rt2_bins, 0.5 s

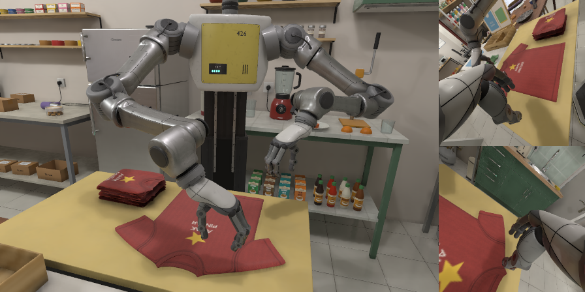R 681 -51 85, -1 0 -100, 31 95 0, 58, tips 13 14 134, 25 88 135, 6 88 135, -11 88 131. L 449 145 153, 0 1 -100, -48 88 1, 57, tips 13 -14 134, 25 -88 136, 7 -88 135, -11 -88 131. Base. Camera 1211 -83 472, -95 4 -31, 4 100 2

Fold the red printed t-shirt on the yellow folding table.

0 127 128 116 128 128 128 112 128 128 128 128 128 128 128 128 128 128 128 128 104 98 104 127 128 62 113 128 128 128 128 128 128 128 128 128 128 128 128 128 128 128
